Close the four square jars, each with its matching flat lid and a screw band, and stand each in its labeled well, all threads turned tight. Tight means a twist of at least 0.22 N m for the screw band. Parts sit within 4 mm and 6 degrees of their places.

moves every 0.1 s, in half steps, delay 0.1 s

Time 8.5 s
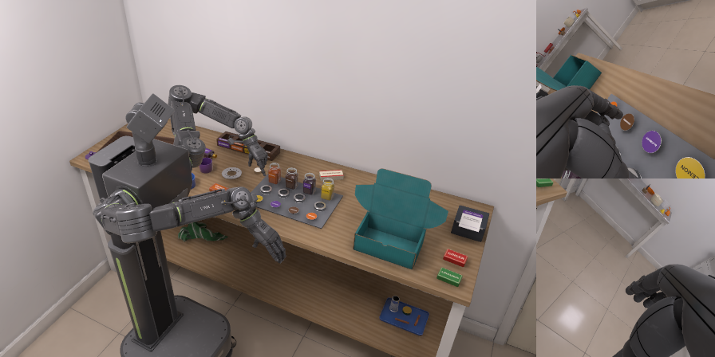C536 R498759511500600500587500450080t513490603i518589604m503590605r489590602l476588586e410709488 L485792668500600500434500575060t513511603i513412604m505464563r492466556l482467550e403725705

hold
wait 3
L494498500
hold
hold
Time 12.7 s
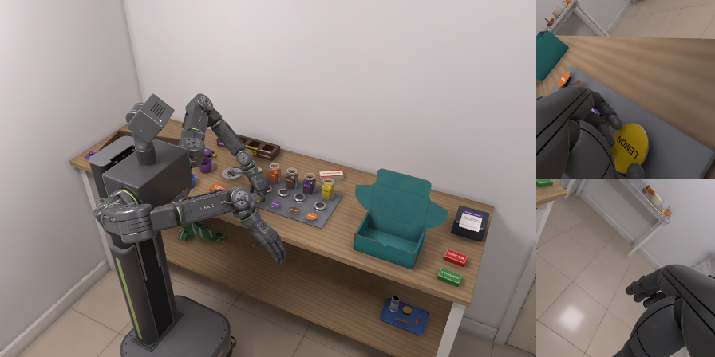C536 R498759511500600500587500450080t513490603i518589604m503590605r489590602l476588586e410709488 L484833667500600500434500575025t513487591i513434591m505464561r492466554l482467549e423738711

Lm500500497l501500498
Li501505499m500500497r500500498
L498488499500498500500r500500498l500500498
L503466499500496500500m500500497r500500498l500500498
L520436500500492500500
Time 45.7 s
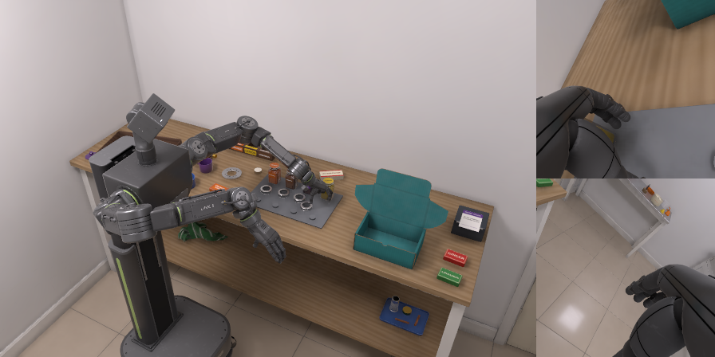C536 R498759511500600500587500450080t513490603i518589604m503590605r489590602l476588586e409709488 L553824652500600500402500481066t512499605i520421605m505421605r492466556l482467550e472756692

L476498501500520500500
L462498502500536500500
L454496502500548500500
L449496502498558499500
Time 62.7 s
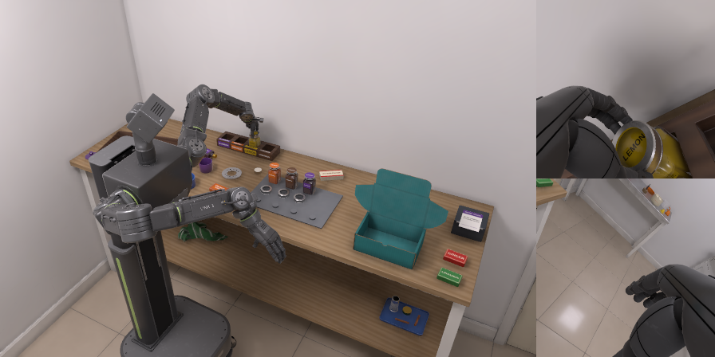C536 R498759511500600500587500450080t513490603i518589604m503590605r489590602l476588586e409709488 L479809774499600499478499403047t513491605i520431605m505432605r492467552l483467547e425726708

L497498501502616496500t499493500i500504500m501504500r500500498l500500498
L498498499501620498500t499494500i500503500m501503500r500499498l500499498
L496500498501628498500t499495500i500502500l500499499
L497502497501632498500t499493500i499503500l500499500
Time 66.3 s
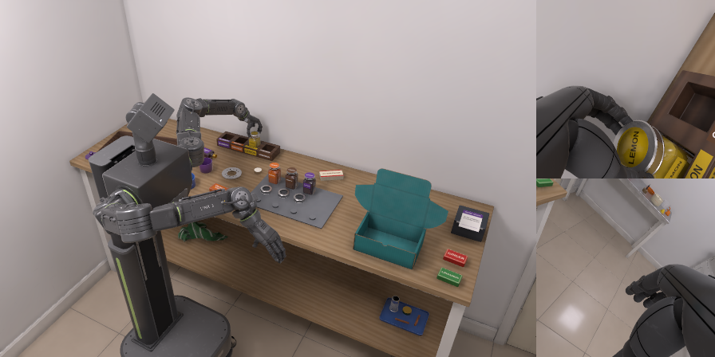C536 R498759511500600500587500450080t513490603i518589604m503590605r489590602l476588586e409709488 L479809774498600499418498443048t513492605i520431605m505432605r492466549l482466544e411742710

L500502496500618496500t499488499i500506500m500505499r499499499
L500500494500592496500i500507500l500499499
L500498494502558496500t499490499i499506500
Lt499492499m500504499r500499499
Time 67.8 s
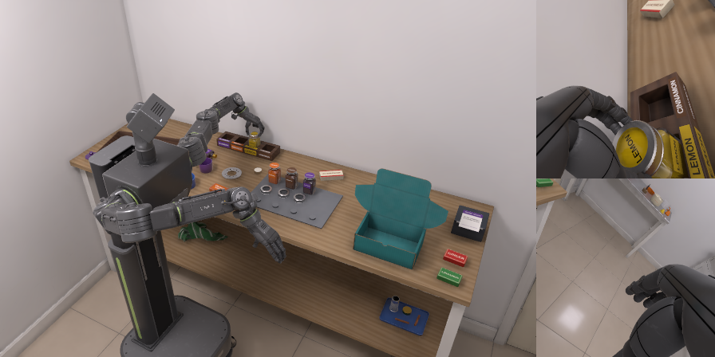C536 R498759511500600500587500450080t513490603i518589604m503590605r489590602l476588586e409709488 L479810774500600500400500507049t511492604i520430606m505432606r492465549l482465544e429757710

L496500498500448500500t500502500i500497500m500497500
L494498500500414500500t501503500i500497500m500497500e390466497
L494496498501388498500t501503500i500497500m500496500r500500501
L495496496502378496500m500496500l500500501
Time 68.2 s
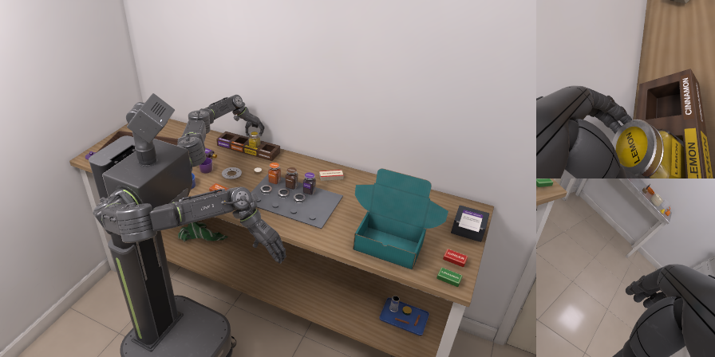C536 R498759511500600500587500450080t513490603i518589604m503590605r489590602l476588586e409709488 L479810774499600500401499490053t511494604i520428606m505429606r492465548l482465544e418756710

L498494495502376494500r500501505l501502503e502350494
L500496494502380494500i500499500
L500498494500382494500t501500500l500501502
L498504495500380496500r500500502l500500501
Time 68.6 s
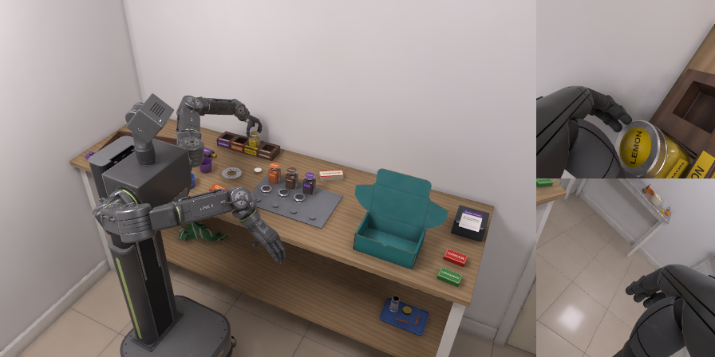C536 R498759511500600500587500450080t513490603i518589604m503590605r489590602l476588586e409709488 L479809774498600500432499426059t512497604i520426606m505425605r492466552l482467547e414736710

L495504496500370496500r500500502l500500501
L494502500501372498500l500500501
L494498500503386499500l500500501
L496496500504414500500t500494500i500503500m501505500r500500501l500500502
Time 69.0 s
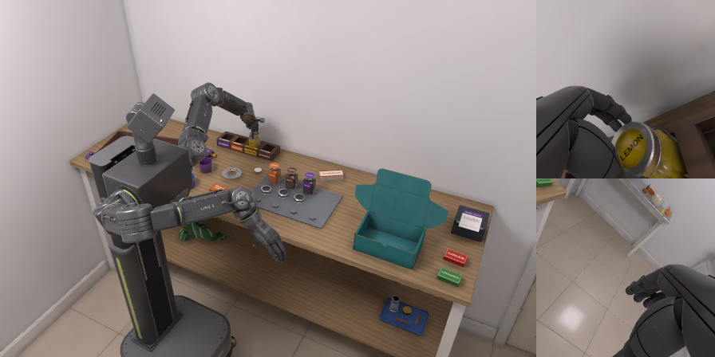C536 R498759511500600500587500450080t513490603i518589604m503590605r489590602l476588586e410709488 L479810773500600498491498400059t513497604i520425606m505425605r492466555l482467548e432722707

L496496498503442499500
L496498498502466501500t500495500i500503500m500505500
Lt500501500i500504500m500503500
L498498499500504500500t500499500i500499500m500501500
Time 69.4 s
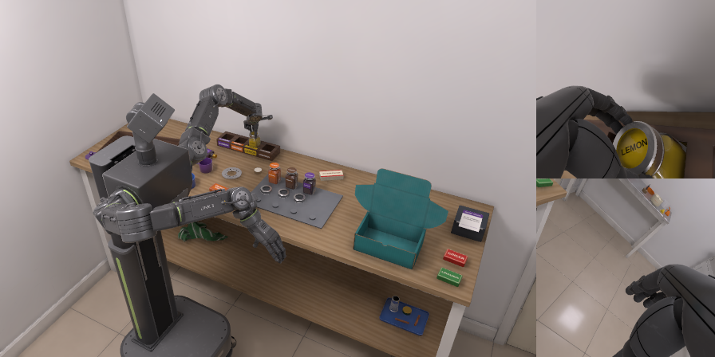C536 R498759511500600500587500450080t513490603i518589604m503590605r489590602l476588586e409709488 L478810774500600500529500404052t512493604i520428606m505429606r492466556l482467550e440724706

L497498501500530500500t500493500i500501500m500503499r500500499l501500499
L499498502500564500500t501484499i500505500m500506499r500500498l501500498
L497498501500598500500t502476497i499510499m500510498r500500497
L497498501498618499500t501478497l501500498
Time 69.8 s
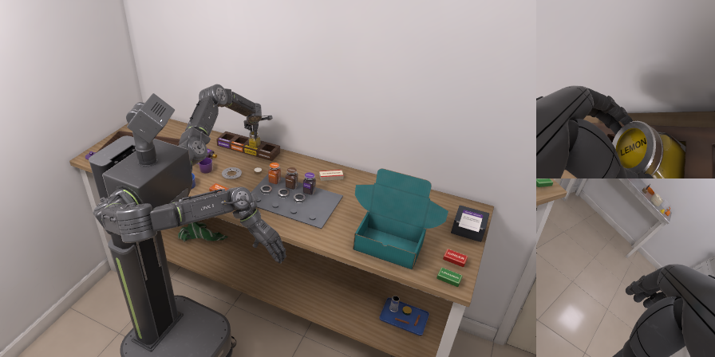C536 R498759511500600500587500450080t513490603i518589604m503590605r489590602l476588586e409709488 L479810774500600500519500402048t513492604i520430606m505432605r492466555l482467549e438723706

L498498499498624499500t501481497m500510498r500500498l500500498
L497498501501622498500t500485498i500506499m500508498r500500498l500500498
L497498501503618499500t500489499i500505500m500506499r500500498l500500498
L496500500501620498500t499491499i500503500m500505499r500500498
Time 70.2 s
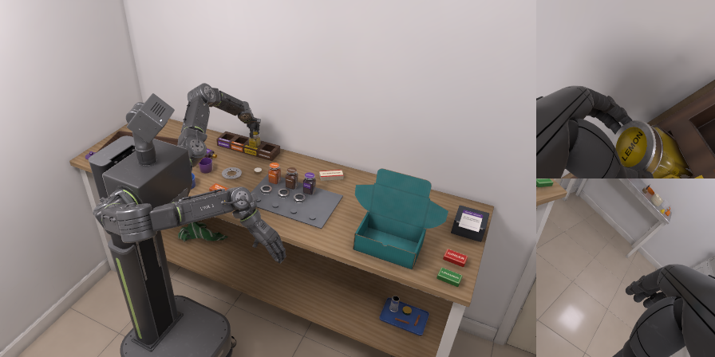C536 R498759511500600500587500450080t513490603i518589604m503590605r489590602l476588586e409709488 L479810774499600498466498406047t513490605i520430605m505432605r492466552l482467547e424725708

L496500498501626498500t499493500i500502500m500503500r500500498l500499498
L497502497499634497500t499494500r500499499l500499499
L498502495500630496500
L500502496500618496500m500504499r500499500
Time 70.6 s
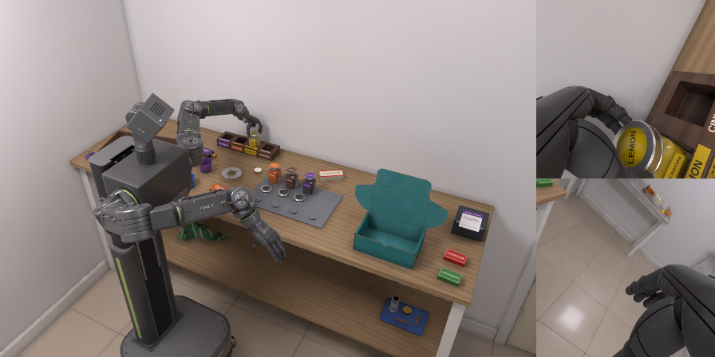C536 R498759511500600500587500450080t513490603i518589604m503590605r489590602l476588586e409709488 L479810774498600499417498445048t513491605i520430605m505431605r492466550l482466545e412748710

L500500494500586496500t499497500i500501500m500502500
L500500494501548498500t499500500i500501500m500500501r500501500
L498498495500510500500t500501500i500499500m500499500r500501500
L496498498502482501500t500501500i500498500m500498500
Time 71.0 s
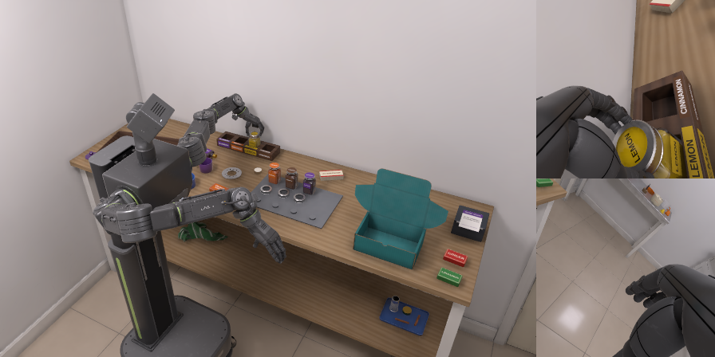C536 R498759511500600500587500450080t513490603i518589604m503590605r489590602l476588586e410709488 L479810774500600499400500502049t513492605i520430605m505431606r492466550l482466545e427757710

L496498500501448503500t500502500i500497500m500497500
L496498500502412501500t500502500i500496500m500497500e392456498
L496496498500386500500t500503500m500495500r500500502l500500501
L496494494502376496500r500500503
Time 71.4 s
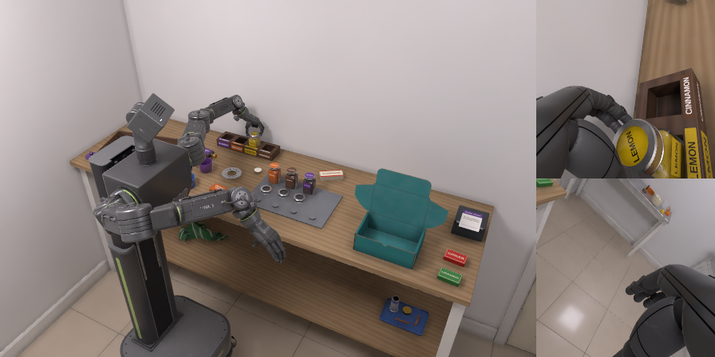C536 R498759511500600500587500450080t513490603i518589604m503590605r489590602l476588586e409709488 L479810775498600500402498482054t513494605i520427605m505428606r492466550l482466545e418756710

L499494493502376494500r500500503
L499496493502380494500r500499503l500500501
L499500493500384494500t499500500r500500503l500500501
L498502495500378496500l500500501
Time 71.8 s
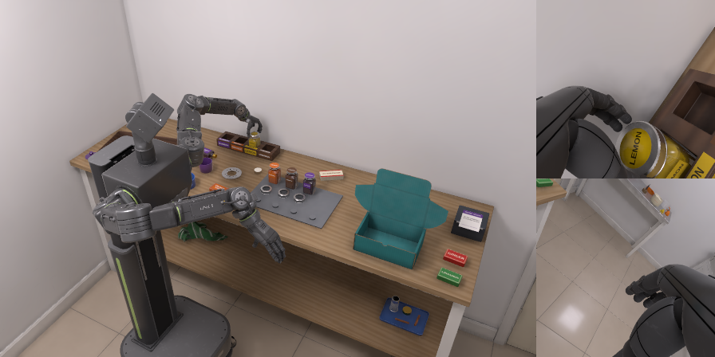C536 R498759511500600500587500450080t513490603i518589604m503590605r489590602l476588586e410709488 L479809774498600500433499425059t513496605i520425605m505425606r492466553l482466546e415735710

L495504496501370498500l500500501
L494502500503374499500l500500501
L494500500504388500500t500501500l501501503
L494498500503416499500t500497500i500505500m500505500
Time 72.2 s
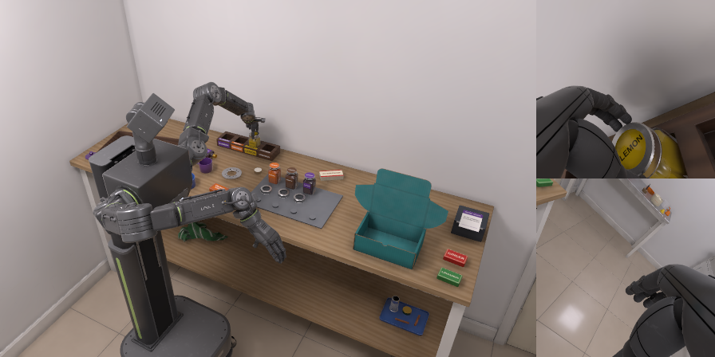C536 R498759511500600500587500450080t513490603i518589604m503590605r489590602l476588586e410709488 L479810773499600499492499400059t512496605i520425605m505425606r492467555l482466547e435721706

L496496500503444499500l500501502
L496496498501468498500i500505500m500505500
Lt500500499m500503500
L498498499500508500500t501496500i499502500m500502499
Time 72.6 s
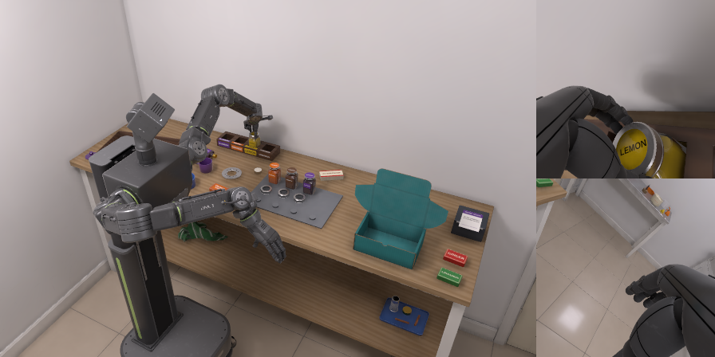C536 R498759511500600500587500450080t513490603i518589604m503590605r489590602l476588586e409709488 L478810774500600500528500404053t512495605i520429605m505429606r492467555l482467550e442724705

L497498501500532500500t501486499i499507499m500507498r500500498l500499498
L497498501500566500500t501477498i499511499m500510498l501500498
L497498501500600500500t501479497r500500497l501500498
L498498499500620500500i499510499m500509498l501500498
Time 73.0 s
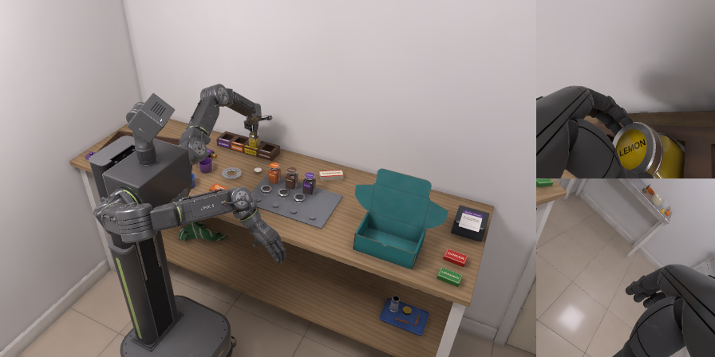C536 R498759511500600500587500450080t513490603i518589604m503590605r489590602l476588586e409709488 L479810774500600500518500402047t513492605i520432605m505432605r492467554l482467548e440723705

L498498499500624500500t500484498i499508499m500508498r500500498
L497496501501622498500t500488499i500507499m500506499r500500498l500500498
L497498501501618498500t499491500i500505500m501504500r499500498l500500498
L496500500501620498500t499494500i500504500m501503500r499500498
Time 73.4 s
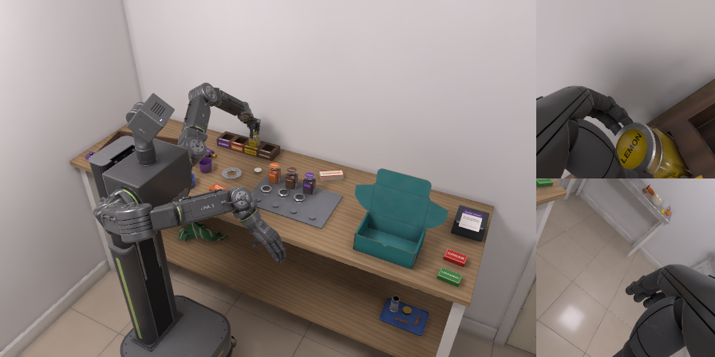C536 R498759511500600500587500450080t513490603i518589604m503590605r489590602l476588586e409709488 L479810774499600499457499410047t513492605i520432605m505433605r492467551l483467546e425725708

L494502498501626498500i499503500r500499499l500499499
L495504496501634498500t499492499
L498502495499630497500t499489499i499505500m500505499r500499499
L500502494499616497500i500506499l500499499
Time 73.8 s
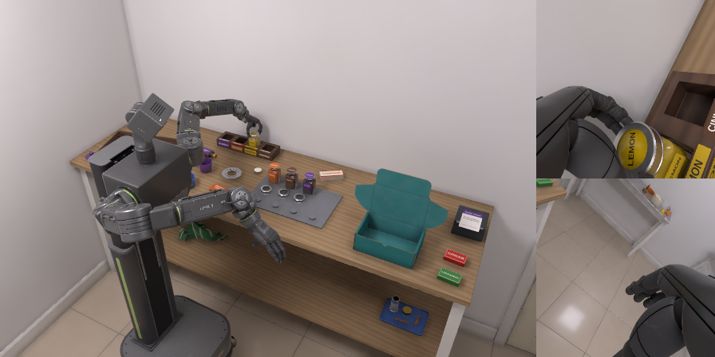C536 R498759511500600500587500450080t513490603i518589604m503590605r489590602l476588586e409709488 L479810775498600500411498453048t514493605i520431605m505432606r492466549l482466544e412749710

L499500493500584496500t499496500i500504500m500502500
L499498491499544497500t500502500i500501500m500499500r500500501l500501500
L497496492501508498500t499502500i500499500m500498500l500501501
L495498496502480501500t499502500i500499500m501497500
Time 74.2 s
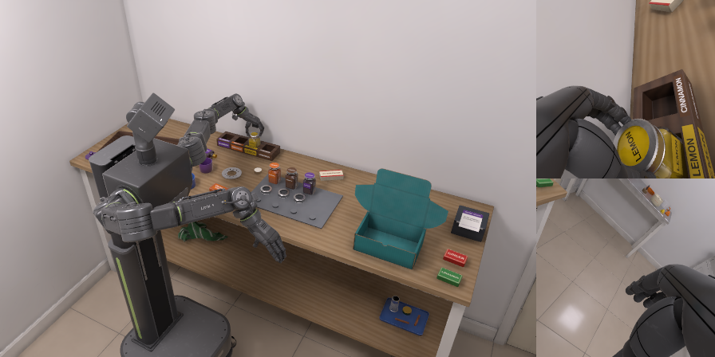C536 R498759512500600500587500450080t513490603i518589604m503590605r489590602l476588586e410709488 L479810775500600500400500500048t515492605i520430605m505433606r492466549l482465544e428757710

L494498498502452501500t499502500i500498500m501497500
L494498500502428501500t500503500i500497500m500496500e406468502
L496496498501416498500t500502500i500497500
L497496497501416498500t499499500i501500500m500499500r500500504l500501503
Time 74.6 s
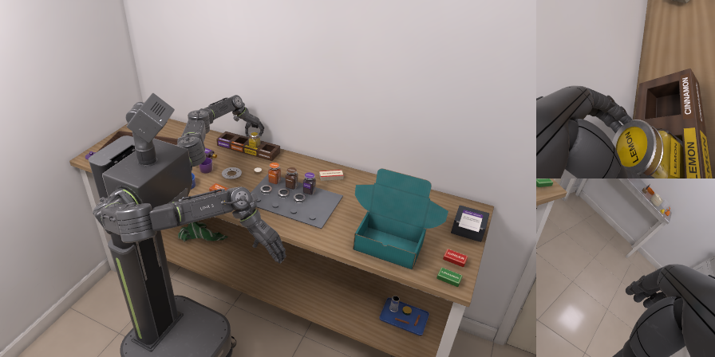C536 R498759511500600500587500450080t513490603i518589604m503590605r489590602l476588586e409709488 L479810774499600500401499484055t514496605i520428605m506428606r492466550l482466545e418756710

L498496495500432496500t499494500i500504500m500505500r500500506l500501505
L498498495500452496500
L497500497499472497500t499495500i500505500m500505500r500500502
Lt500499500i500500499m500501500
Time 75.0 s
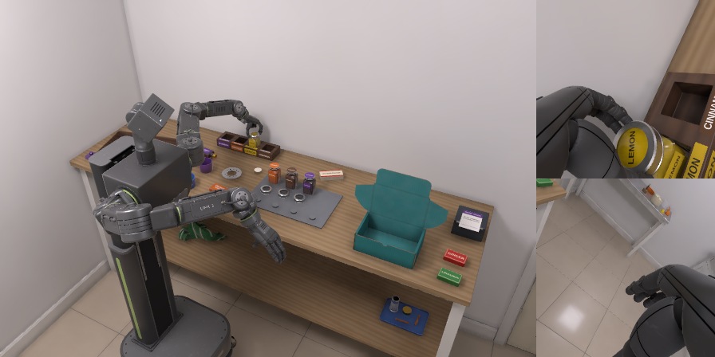C536 R498759511500600500587500450080t513490603i518589604m503590605r489590602l476588586e410709488 L479810774499600500415500447050t513493605i520430605m505431606r492466555l482467549e410746710

L498498499500494500500t501491500i500504500m500504499r500500499
L498498499t502482498i499508500m500508498r500500497l501499498
Lt503476496i499511499m500511497
Lt502477496
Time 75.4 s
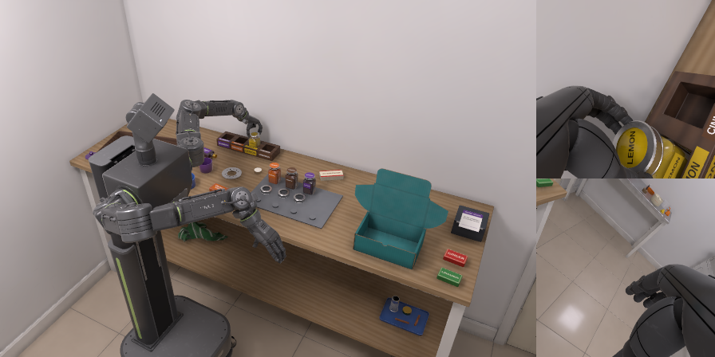C536 R498759511500600500587500450080t513490603i518589604m503590605r489590602l476588586e410709488 L479810774500600500419500442047t512491605i520431605m505432605r492466554l482467549e410744710

Lt502476495i499513498m500513497r500500498l500500498
L498498499500506500500t502477496r500500498
L498498499500516500500r500500498l500500498
L498498499500528500500t502476496r500500498l500500498
L498498499500538500500
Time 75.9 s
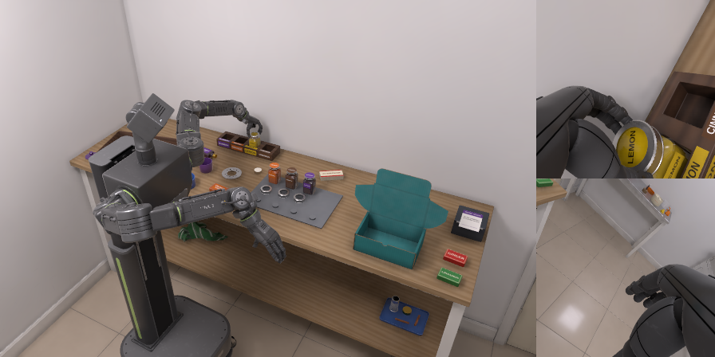C536 R498759511500600500587500450080t513490603i518589604m503590605r489590602l476588586e410709488 L479810774500600500417500444046t513491605i520431605m506433605r492466551l482466546e410745710

L498498499500546500500m499511498r500500498l500499498
L499498497501550498500
L500498496499550497500t498475496i499512499r499499498
L500498496499548497500t495476496l500499499
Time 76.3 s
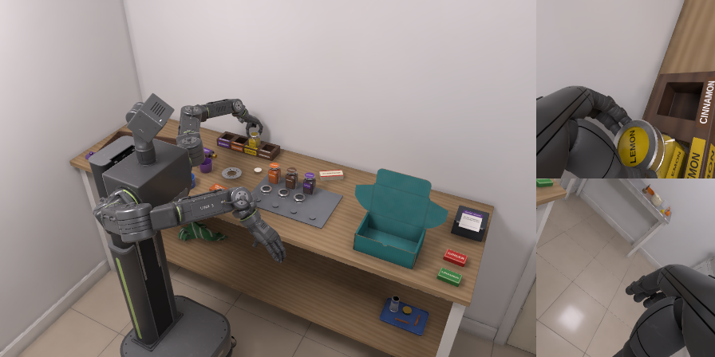C536 R498759511500600500587500450080t513490603i518589604m503590605r489590602l476588586e410709488 L479810774499600500407499463046t517491605i519431605m504434605r492466549l482466544e412752710

L498498495498538499500
L500498494500524500500t492476495i501514498m502510497r500499499
hold
Lt489477495
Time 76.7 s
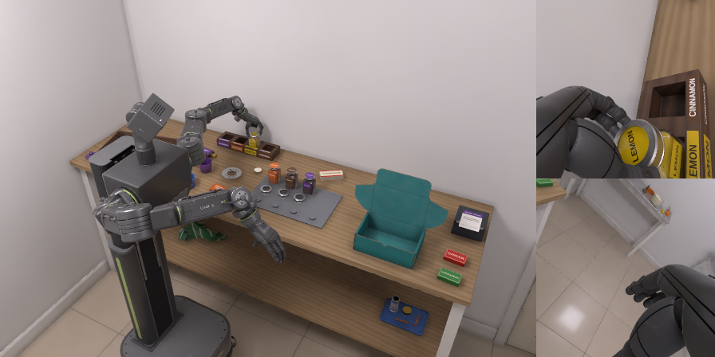C536 R498759512500600500587500450080t513490603i518589604m503590605r489590602l476588586e409709488 L479810774500600499402500483045t519490605i519430605m503434605r491465547l482465543e417756710

L498498495
Lt487476495i500513499r500499500
hold
Lt489477495i500512499
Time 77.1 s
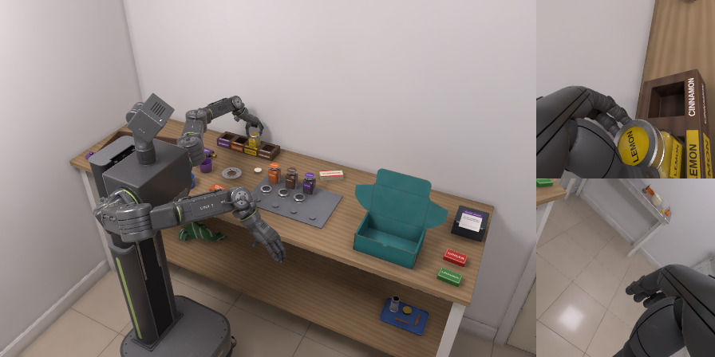C536 R498759511500600500587500450080t513490603i518589604m503590605r489590602l476588586e409709488 L479810774500600500401500484045t519490605i520431605m503434605r492464547l482465543e417756710

L500498496500500500500t494489499i500506500m501505499
L500498496500496500500t501500500i500500499m500501500r500501500
L499496497500492500500t500501500i500499500m500499500
L497496497500492500500t500501500i500498500m500498500
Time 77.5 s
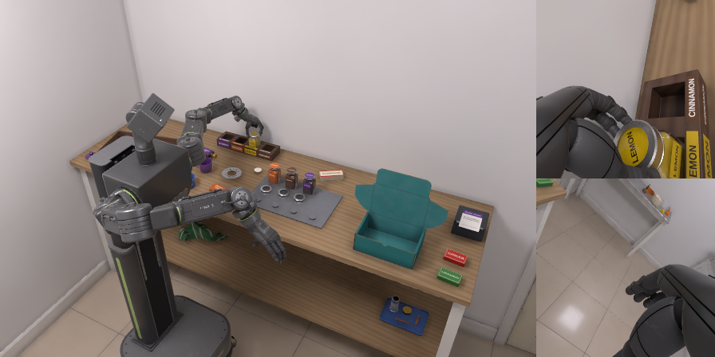C536 R498759511500600500587500450080t513490603i518589604m503590605r489590602l476588586e409709488 L479810774500600500402500482048t519492605i520430605m502433605r492464547l482465543e417756710

L497488497500490500500t500501500i500498500m500498500
L500478496500488500500t500502500i500497500m500497500
L504466491500474500500t497505500i500496500m502493500r500501502l500500502e473460502
L511458483500454500500t495500500i500501500m502497500r500501505l500502504e460432498
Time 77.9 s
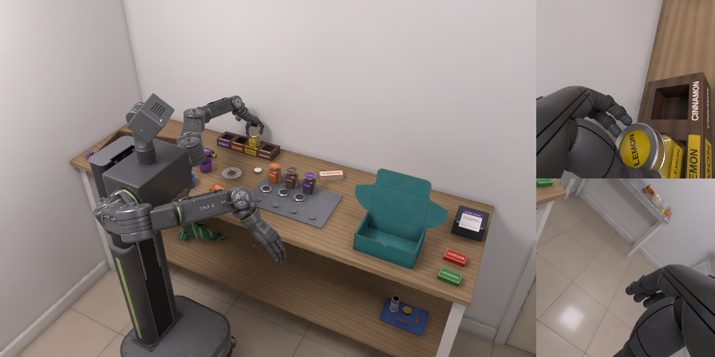C536 R498759511500600500587500450080t513490603i518589604m503590605r489590602l476588586e409709488 L479808773500600500403500477053t519494605i520427605m502430605r492465547l482465543e415755710

L517458475502434501500t495504500i500496500m502494500l501503504e462400493
L523462466503420499500t497504500i500495500m501495500l501501504e487370490
L527470461501414498500t498504500r500500502l500500502e527348483
L529478458500412496500m501498500l500500502
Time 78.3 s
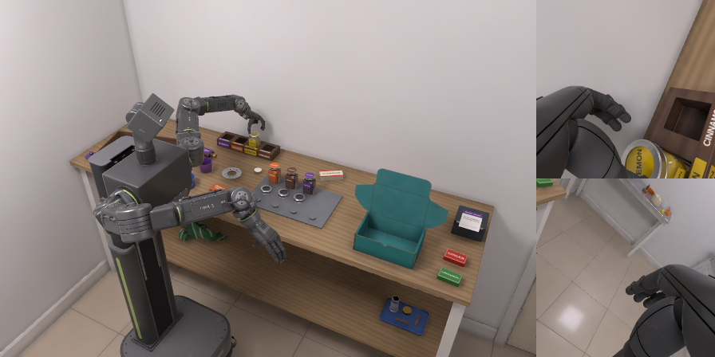C536 R498759511500600500587500450080t513490603i518589604m503590605r489590602l476588586e409709488 L482802770498600501416499445064t514499605i520422605m505423605r492466552l482467548e410741710

L531486457500412496500r500500502
L529494458500412496500
L527498457499410497500r500500502l500500501
L525500461499408497500
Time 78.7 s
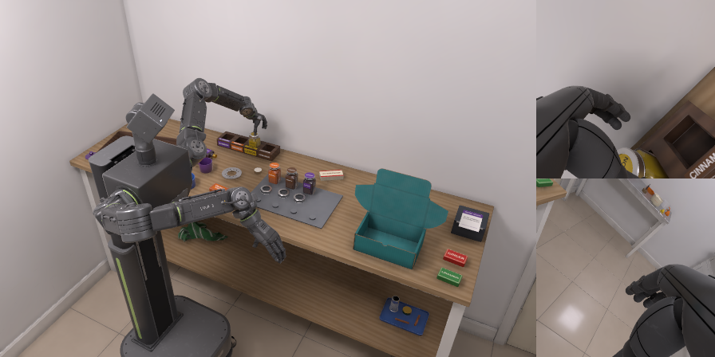C536 R498759511500600500587500450080t513490603i518589604m503590605r489590602l476588586e410709488 L486800765499600500445500417066t513500605i520421605m505422605r492466554l482467549e423717705

L524498463501408498500
L524498463501408498500
L527498461503408499500
L529500458501408498500
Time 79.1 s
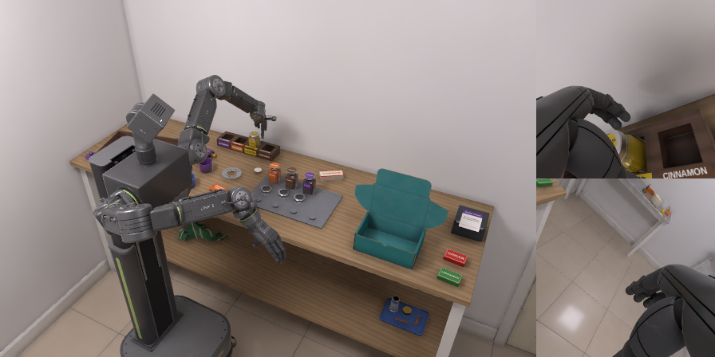C536 R498759511500600500587500450080t513490603i518589604m503590605r489590602l476588586e409709488 L491800759500600499490499400066t513500605i520421605m505422605r492466555l482467550e438711700

L532502455500410500500
L534504451500410500500
L534504451500418500500
L530506454500432500500e556544495
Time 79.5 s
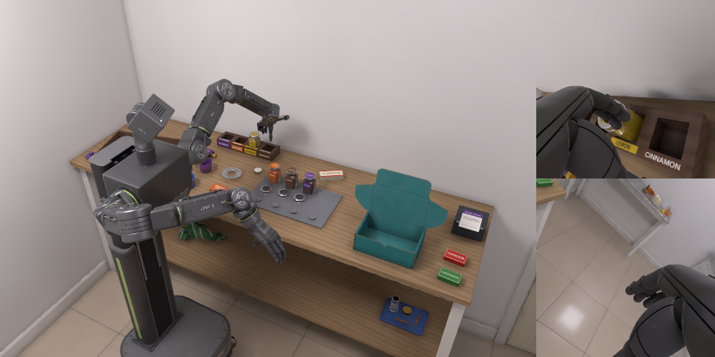C536 R498759511500600500587500450080t513490603i518589604m503590605r489590602l476588586e409709488 L497800751500600500544500410066t513500605i520421605m505422605r492466555l482467550e448715700

L522504464500452500500e544530493
hold
hold
hold
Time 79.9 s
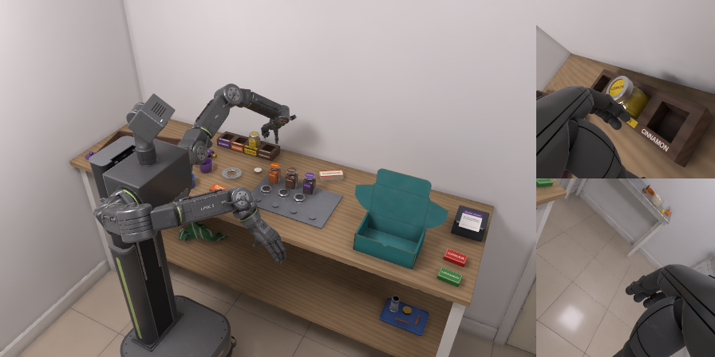C536 R498759511500600500587500450080t513490603i518589604m503590605r489590602l476588586e409709488 L500801746500600500565500424066t513500605i520421605m505422605r492466555l482467550e455720699

hold
hold
hold
B502496498
B505486492
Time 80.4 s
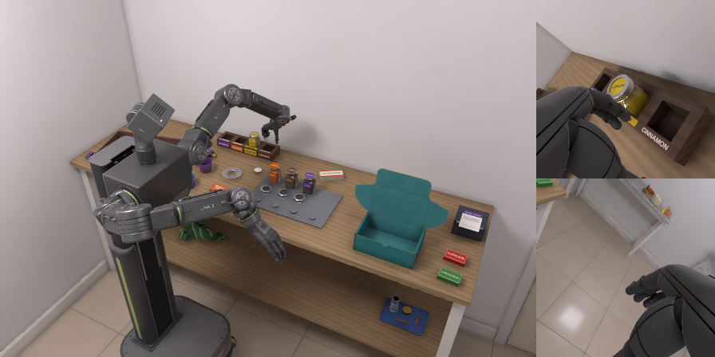C536 R498759511500600500587500450080t513490603i518589604m503590605r489590602l476588586e409709488 L501801746500600500566500425066t513500605i520421605m505422605r492466555l482467550e456720698

B510471483
B515457476
B518448470
B520442467
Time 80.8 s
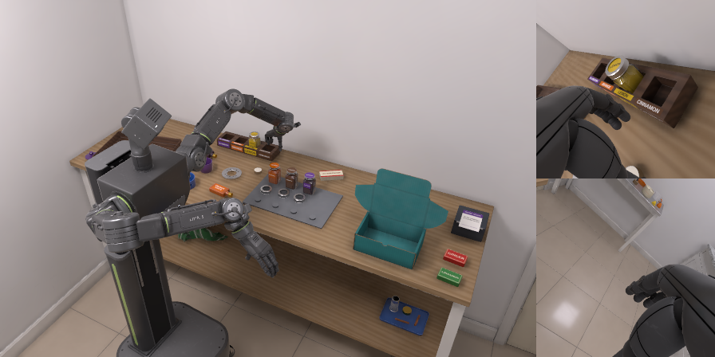C536 R491759492500600500584500446080t513490603i518589604m503590605r489590602l476588586e402709476 L506802727500600500562500421066t513500605i520421605m505422605r492466555l482467550e458720684

B520442466
B519445469
B516454474
B512465480
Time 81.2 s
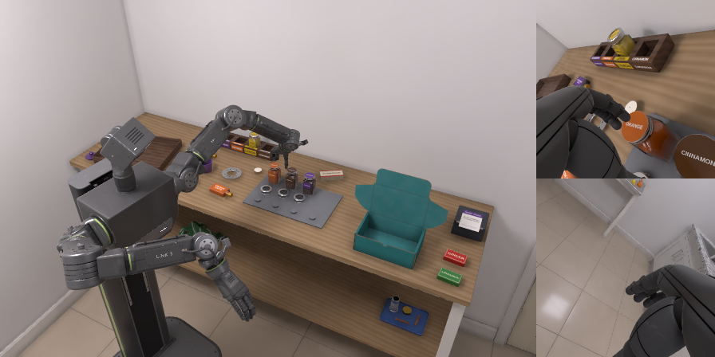C536 R475759457500600500579500438080t513490603i518589604m503590605r489590602l476588586e386709451 L512801689500600500554500416066t513500605i520421605m505422605r492466555l482467550e461720653

B507479487
hold
hold
hold
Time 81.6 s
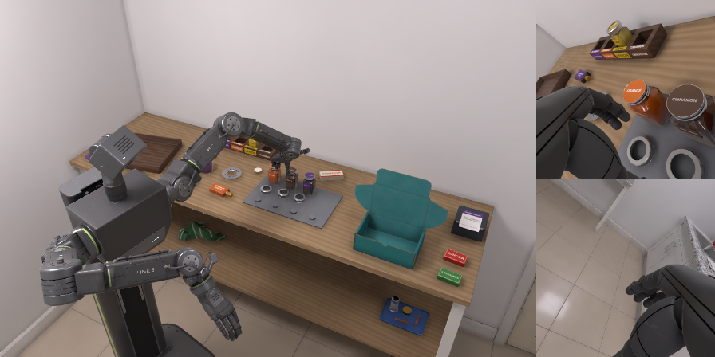C536 R469759446500600500577500436080t513490603i518589604m503590605r489590602l476588586e378709440 L513800677500600501551500414066t513500605i520421605m505422605r492466555l482467550e461721639

hold
hold
hold
hold
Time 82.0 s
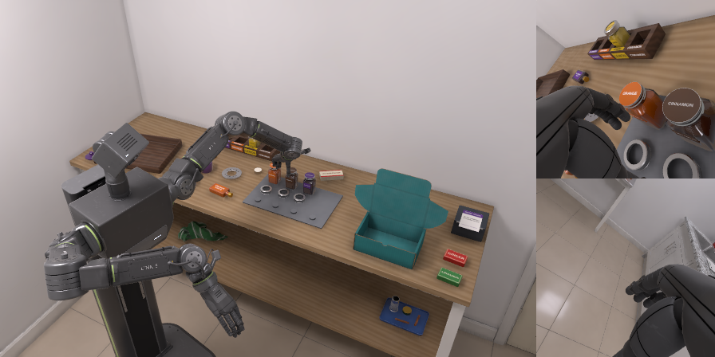C536 R470759448500600500577500436080t513490603i518589604m503590605r489590602l476588586e378709440 L513801678500600500551500414066t513500605i520421605m505422605r492466555l482467550e461720639

hold
hold
hold
hold
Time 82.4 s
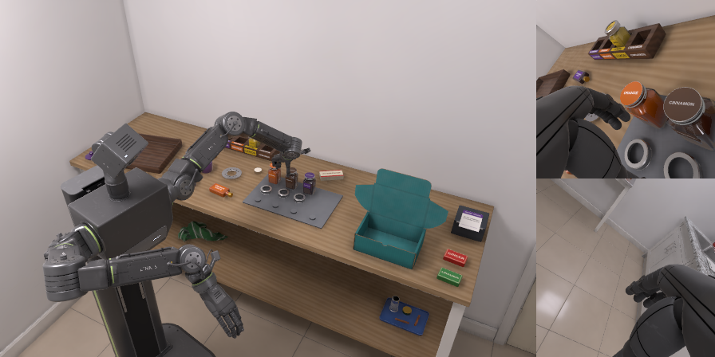C536 R470759448500600500577500436080t513490603i518589604m503590605r489590602l476588586e378709440 L513801678500600500551500414066t513500605i520421605m505422605r492466555l482467550e461721639

hold
L496518498e510510496
L498544499e523522492
L499582497e530546495
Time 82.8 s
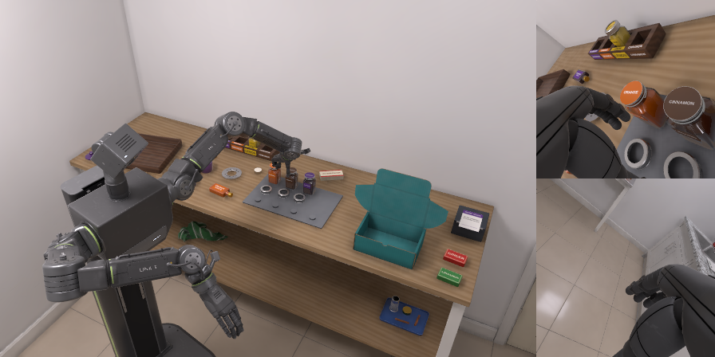C536 R469759447500600500577500436080t513490603i518589604m503590605r489590602l476588586e378709440 L513802678500600500551500414066t513500605i520421605m505422605r492466555l482467550e461721639

L499606497e534566497
L497610497500498500500e528576501
L497596497
L496562498
